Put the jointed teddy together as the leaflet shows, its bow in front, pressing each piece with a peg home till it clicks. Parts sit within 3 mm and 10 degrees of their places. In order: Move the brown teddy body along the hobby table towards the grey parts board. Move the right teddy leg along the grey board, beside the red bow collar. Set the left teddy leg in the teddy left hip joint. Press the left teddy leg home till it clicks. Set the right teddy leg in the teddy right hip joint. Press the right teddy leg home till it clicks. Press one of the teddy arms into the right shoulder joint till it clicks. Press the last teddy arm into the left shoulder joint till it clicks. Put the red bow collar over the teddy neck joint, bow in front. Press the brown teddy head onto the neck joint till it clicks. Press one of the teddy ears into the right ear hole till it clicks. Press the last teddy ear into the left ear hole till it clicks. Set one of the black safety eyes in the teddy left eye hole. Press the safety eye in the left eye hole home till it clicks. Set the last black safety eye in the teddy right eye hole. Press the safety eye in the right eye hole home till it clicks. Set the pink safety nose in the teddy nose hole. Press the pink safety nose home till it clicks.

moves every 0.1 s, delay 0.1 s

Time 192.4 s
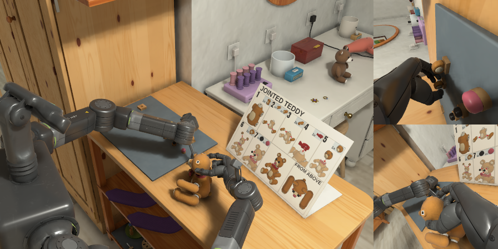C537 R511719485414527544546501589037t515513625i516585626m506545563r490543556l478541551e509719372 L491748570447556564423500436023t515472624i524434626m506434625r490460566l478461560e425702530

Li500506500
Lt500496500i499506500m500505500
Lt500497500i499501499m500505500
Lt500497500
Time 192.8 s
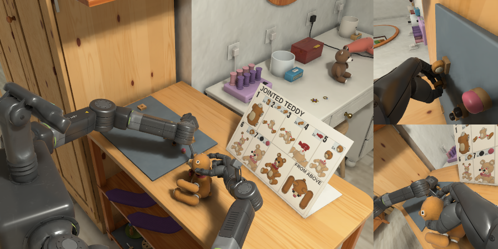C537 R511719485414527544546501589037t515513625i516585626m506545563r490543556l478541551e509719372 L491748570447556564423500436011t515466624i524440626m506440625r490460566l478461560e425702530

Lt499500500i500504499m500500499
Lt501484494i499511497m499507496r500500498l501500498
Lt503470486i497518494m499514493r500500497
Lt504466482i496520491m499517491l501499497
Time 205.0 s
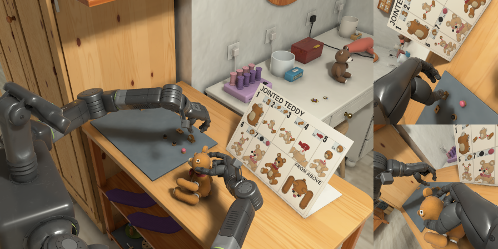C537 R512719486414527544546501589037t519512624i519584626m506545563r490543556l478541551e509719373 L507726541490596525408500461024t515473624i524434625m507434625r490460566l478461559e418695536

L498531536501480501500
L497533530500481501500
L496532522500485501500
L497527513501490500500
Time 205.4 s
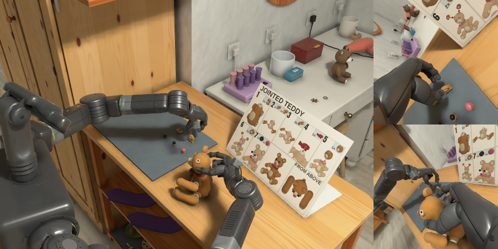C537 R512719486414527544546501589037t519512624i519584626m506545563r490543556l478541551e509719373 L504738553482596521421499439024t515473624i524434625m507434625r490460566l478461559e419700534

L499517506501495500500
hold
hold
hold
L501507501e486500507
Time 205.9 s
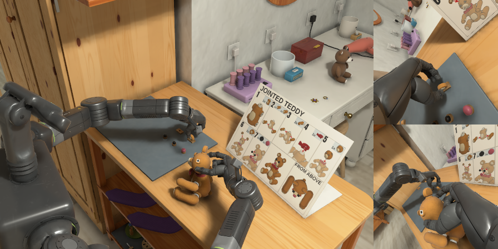C537 R512719485414527544546501589037t519512624i519584626m506545563r490543556l478541551e509719373 L504742555481596521424499435024t515473624i524434625m507434625r490460566l478461559e419701534

L499512503e484501508
L498515504
L499513503
L501509502
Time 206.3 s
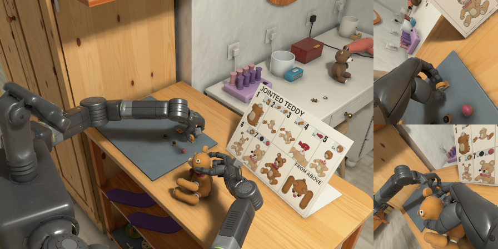C537 R512719486414527544546501589037t519512624i519584626m506545563r490543556l478541551e509719373 L503746556481596521424499435024t515473624i524434625m507434625r490460566l478461559e417702535

hold
hold
hold
Lt500496500i500504500m500505500
hold
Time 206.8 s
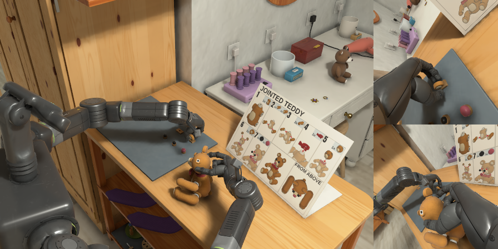C537 R512719486414527544546501589037t519512624i519584626m506545563r490543556l478541551e509719373 L503747556481596521424499435022t515472624i524435625m507435625r490460566l478461559e417703534

Lt500496500i500504500m500505500
Lt500496500i500504500m500505500
Li500504500m500505500
Lt500496500i500504500
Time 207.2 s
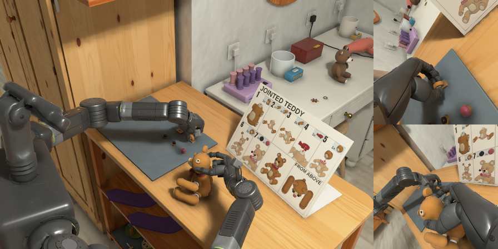C537 R512719486414527544546501589037t519512624i519584626m506545563r490543556l478541551e509719373 L503747556481596521424499435011t515467624i524440625m507442625r490460566l478461559e417703534

Lt500496500i500504500
Lt500492498i499503499m499504498
Lt502477490i498511495m499512493r500500498l500500498
Lt504465482i497517492m498518490r500500497l501500497
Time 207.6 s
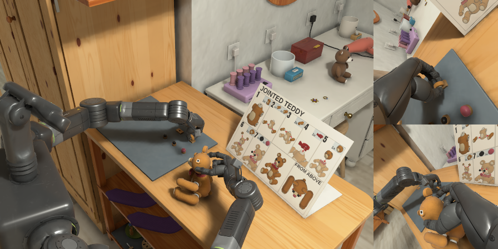C537 R512719486414527544546501589037t519512624i519584626m506545563r490543556l478541551e509719373 L503747556481596521424499435008t515465624i523442625m506443625r490460566l478461559e417703534

L501495499500502500500t504469485i497515493m499516491
L501482498502503500500t504469485i497516494m497517492r500500497l501499497
L502468492504507500500t503470486i496514494m495516492r500500497
L502460484507511501500t503472487m495515492l500500498
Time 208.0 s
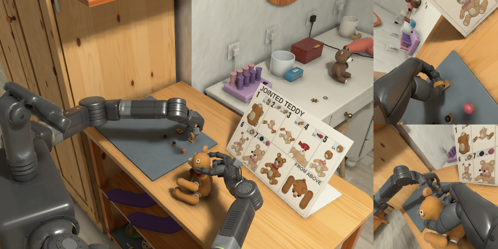C537 R512719486414527544546501589037t519512624i519584626m506545563r490543556l478541551e509719373 L502741555483595525421501439006t516464624i525443625m509443625r490460562l479460555e416700536

L501458474510515502500t503475489i497511495m496514493r500500497l500500498
L501459466511517502500t503478491i498511496m498513494l500500498e486482510
L501463461511517502500t503479491m500512494r500499497l500499498e489482508
L501465457511517502500i498511496l500499498e492483506
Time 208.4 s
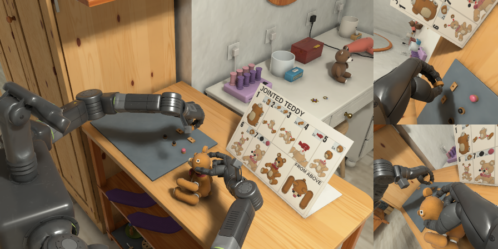C537 R512719485414527544546501589037t519512624i519584626m506545563r490543556l478541551e509719373 L502723544488590542409507459007t515464624i523442625m506444625r490460559l479460553e415693537

L500469454511517502500t503480492i498511496m499511495e495486504
L500471452511517502500t502480492i498510496r499499499l500499499e497486503
L500475452510516502500l500499499e500486501
L500477450510516502500t502479492
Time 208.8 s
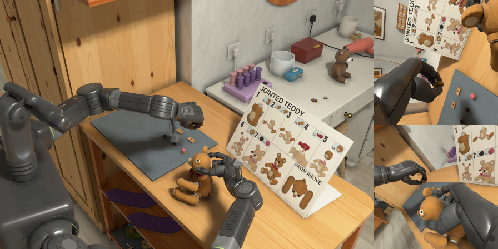C537 R512719486414527544546501589037t520512624i519584626m506545563r490543556l478541551e509719373 L502711525498582557402510482007t516465624i523442625m505444625r490459557l478458551e419688536

L500479449511517502500t502478491m500511494r500499499
L500482448511517502500i499512495
L500484447511517502500r500499499
L500488446511517502500t502477491e511485492
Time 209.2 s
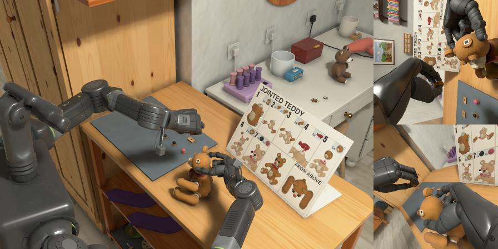C537 R512719485414527544546501589037t520512624i519584626m506545563r490543556l478541551e509719373 L502702505511572568401509507006t515465624i524443625m506444625r490458556l478458551e426683531

L500491445511517502500i497511496m499512494
L500495445510517502500
L502503448510516502500
L505513454510516501500
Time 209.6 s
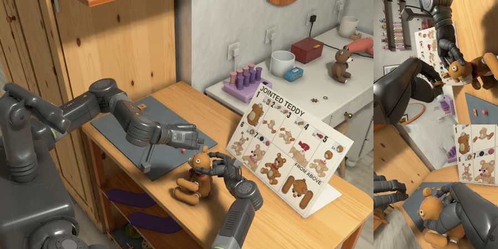C537 R512719485414527544546501589037t520512624i519584626m506545563r490543556l478541551e509719373 L502699483527562574405503531007t515465624i523443625m506444625r490457556l478458551e435678524

L507522470509513501500
L508524491505509501500
L507519504503505501500
Le488501512
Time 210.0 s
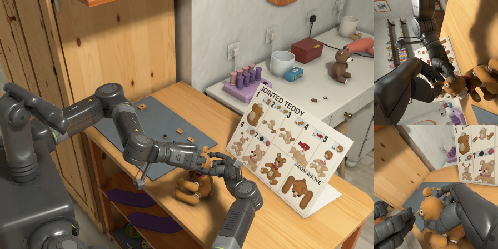C537 R512720486414527544546501589037t520512624i519584626m506545563r490543556l478541551e509719374 L504707477536555575410499544007t515465624i523443625m506444625r490457556l478458551e437682522

L502504501500501500500t502478491m500511494r500499500
L502501499
hold
hold
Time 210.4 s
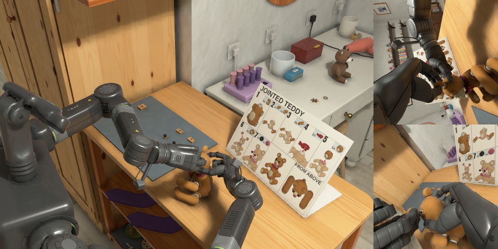C537 R512719485414527544546501589037t520512624i519584626m506545563r490543556l478541551e508719374 L504708477537555575411499545007t515465624i523443625m507444625r490457556l478458551e437682522

hold
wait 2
L503502499501500502500
L504503498501500504500
L505504499
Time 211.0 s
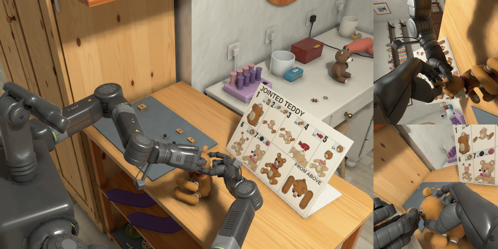C537 R512719486414527544546501589037t520512624i519584626m506545563r490543556l478541551e508719374 L505708477536555575411497545007t515465624i523443625m507444625r490457556l478458551e437681521

L504504502
L503505503t502479492i499510496m498511495
L503505502
L503504501
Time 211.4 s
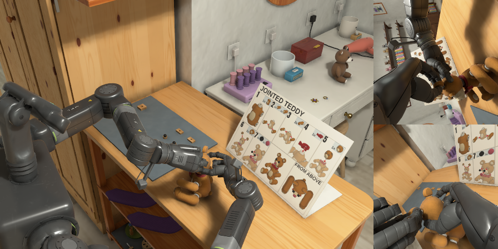C537 R512719486414527544546501589037t520512624i519584626m506545563r490543556l478541551e508719374 L505709478535556575411495545007t515465624i524443625m506444625r490457556l478458551e437682522

L503504501
L503504502
L503505502
hold
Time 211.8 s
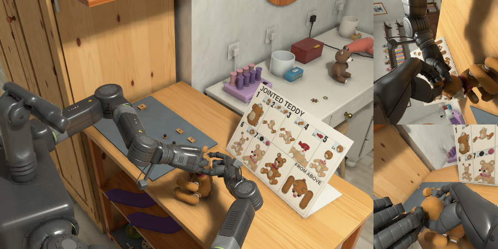C537 R512720485414527544546501589037t519513624i519584626m506545563r490543556l478541551e508719374 L506710479535556575411496545007t515465624i524443625m505444625r490457556l478458551e437682522

hold
hold
Lt503474489i497512495m500513493
Lt505462479i496519491m499519489
Lt506460477i496520490m499520488
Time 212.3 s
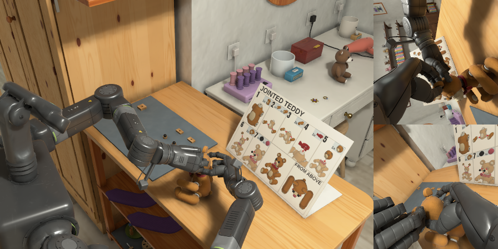C537 R512720486414527544546501589037t518513624i519585625m506545563r490543556l478541551e508719374 L506710479535556575411496545006t515465624i523443625m506444625r490457556l478458551e437683522

Lt506459477i496521490m498521488
Li496521490
Rt508546484
hold
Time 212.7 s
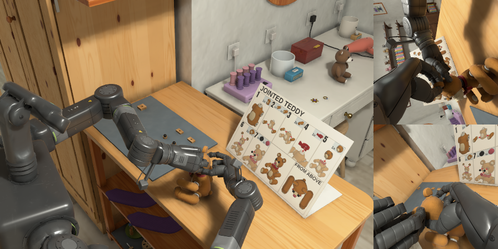C537 R512720486414527544546501589037t518513624i519585625m506545563r490543556l478541551e508719374 L506710479535556575411496545006t514465624i524445624m507444625r490457556l478458551e437683522

hold
Lt507458476
L502502500500498500500
L502502500499496498500
L503503500499496498500
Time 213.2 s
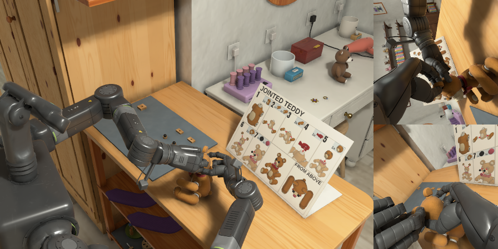C537 R512720486414527544546501589037t519513624i519585625m506545563r490543556l478541551e508719374 L506710479534556575410496544006t514465624i524445625m507444625r490457556l478458551e437683522

R502501499 L504505502
R501501498 L504507503
R501500497 L503508504
R501500497i502450485 L504508505
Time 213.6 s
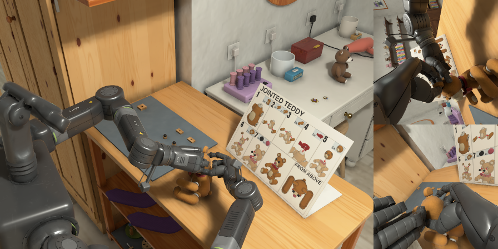C537 R512720485414527544546501589035t518516624i519587625m506545563r490543556l478541551e508719373 L506711479534556576409498542006t514465624i524445624m507444625r490457556l478458551e437684522

R501500497t507542485i502448484 L504509506t509458476m498522487
R501500497 L504511507
R501502497t509538486i508446486 L504513507
R502502497 L505513507500499501500t508458476
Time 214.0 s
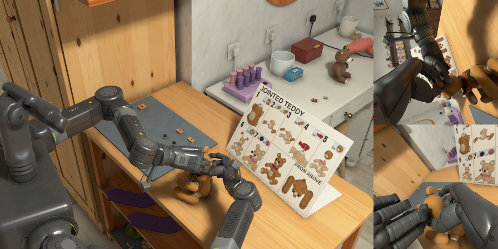C537 R511719485415527544546500589033t517520624i513592624m506545563r490543556l478541551e508719372 L507711480534556576409499542005t513465624i523445624m506444625r490457556l478458551e437684522

L504512506
Rt508536486
R503503499 L503511505
Rt507535486i510442486
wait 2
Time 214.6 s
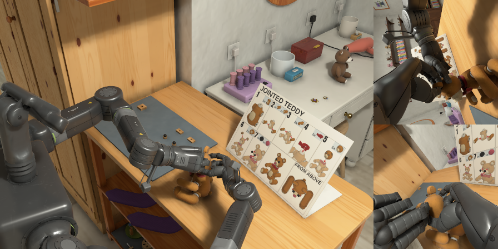C537 R511719484415527544546499589032t517522624i512593623m506545563r490543556l478541551e508720372 L507711480534555576409500542005t512465624i523445624m506444625r490457556l478458551e437685522

L502507502
Rt506535487 L500503500
L500501498
L500499497
L500499497
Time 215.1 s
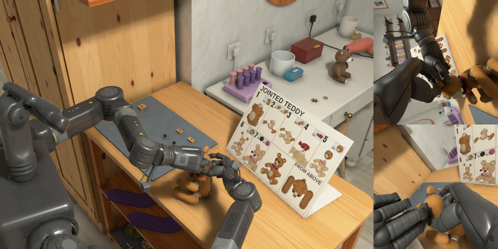C537 R511719484414527544546499589033t517520624i512592623m506545563r490543556l478541551e508720372 L506711479533556576409498541006t513465624i523445624m506444625r490457556l478458551e437684521

Rt505537486i509443486
L501500498
hold
Rt503538486
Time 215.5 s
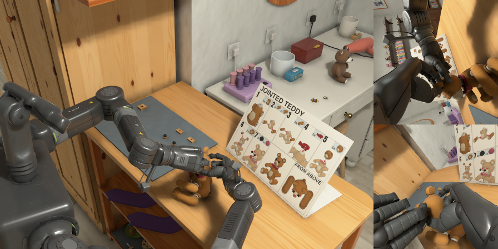C537 R511719484414527544546500589034t518519624i514591624m506545563r490543556l478541551e508719372 L506710479533556576409498541006t513465624i523445624m506444625r490457556l478458551e437684521

hold
hold
Lt504469486i497514494m499516492
Rt502538486 Lt501490497i499504498m500505498
Lt500501500i500499500m501500500
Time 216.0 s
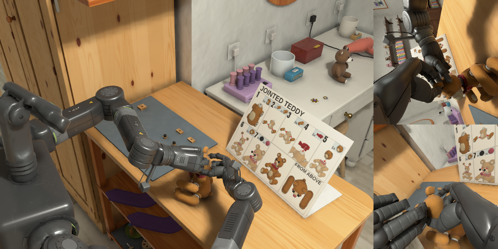C537 R511719484414527544546500589034t518519624i515591624m506545563r490543556l478541551e508719372 L506710479533556576409498541007t513466624i523445625m502444625r490457556l478458551e437684521

Lt501501500i501499500m503498500
Lt500501500i500498500m501498500
Lt500501500i500498500m500498500
R502502501t501538486 Lt500505500i500493500m501494500r500501502l500501501
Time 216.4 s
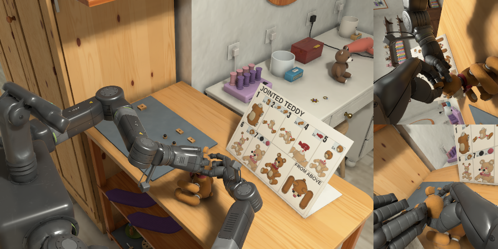C537 R511719484414527544546501589034t518519624i514591624m506545563r490543556l478541551e508719372 L506710479533556576409498541012t513468624i523442625m505441626r490457556l478458551e438684521

Lt501505500i500492501m501493500r500502503l500502504
Lt501503500i500494501r500504505l501503504
Lt501501500r500502506l501501505
L501500497r500500504e494494507
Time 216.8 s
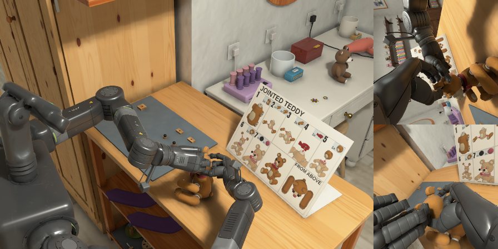C537 R511719484414527544546501589034t517519624i514591624m506545563r490543556l478541551e508719372 L506710479533556576409498541023t514472624i523434626m506435626r490460561l479461555e438684521

L497493488t501500500r500499503l500500503
L492485483499499500500r500500502
Rt500538486i507443485 L486478493494497501500r500500502l500500502
L482476513489494502500r500500502
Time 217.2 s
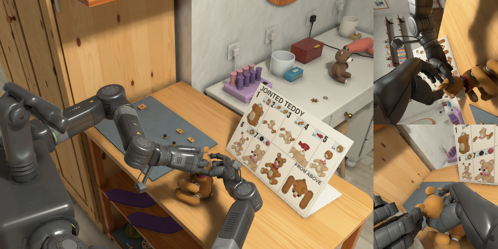C537 R511719484414527544546501589034t517519624i514591624m506545563r490543556l478541551e509719372 L502705474532558575408499540023t515472624i523434626m506434626r490460565l478461558e439680519

L482485537486493502500
L486497552485493502500
L489507559485493502500e441513544
L491511558486492502500e440512538
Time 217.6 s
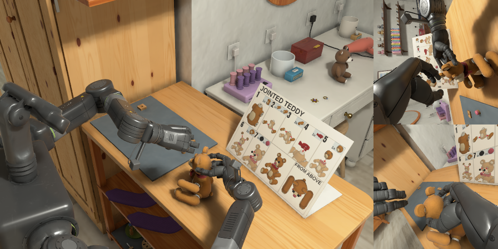C537 R511719484414527544546501589034t516519624i514590624m506545563r490543556l478541551e509719372 L495702492524573564405504530023t515472624i523434626m506434626r490460566l478460559e424683533

L492515556486492502500e440513532
L492518556486493502500
L492522555486493502500
L492525555485492502500
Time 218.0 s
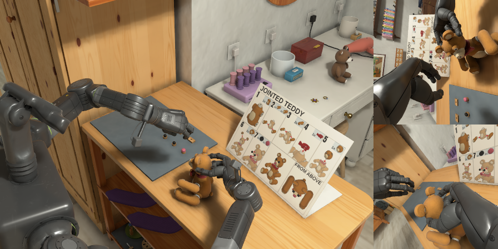C537 R511719484414527544546501589034t516519624i514591624m506545563r490543556l478541551e509719372 L490709515515585551402506519023t515472624i523434626m506434626r490460566l478460559e405689542

L493529552485492501500
Rt500538486 L493532551486493501500
L493536549486493502500
L493539546486493502500e458507504
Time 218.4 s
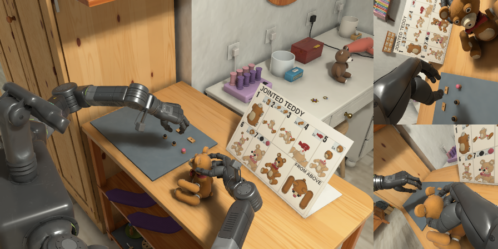C537 R511719484414527544546501589034t515519624i514591624m506545563r490543556l478541551e509719372 L487721534509594533401507508023t515472624i523434626m506434626r490460566l478460559e390694545

L495543540486493501500
L496545534487493501500
L499542523490494501500
L501533514493496501500
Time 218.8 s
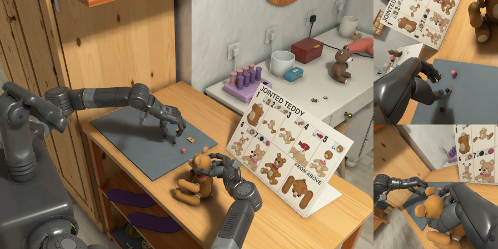C537 R511719484414527544546501589034t515519624i514590624m506545563r490543556l478541551e508719372 L484738548505598517400506497023t515472624i523434626m506434626r490460566l478460559e384699545

L502519505
L502508501
hold
hold
L502509501500501500500
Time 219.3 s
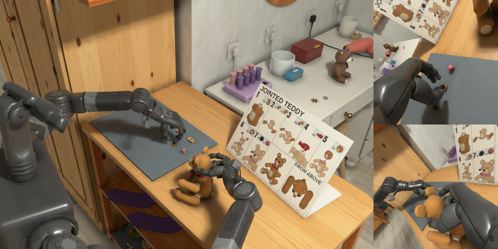C537 R511719484414527544546501589034t514519624i514591624m506545563r490543556l478541551e508719372 L484743549505599514400505496023t515472624i523434626m506434626r490460566l478460559e384700545

L502516503
L502518503500501500500
L502514502
L503509501
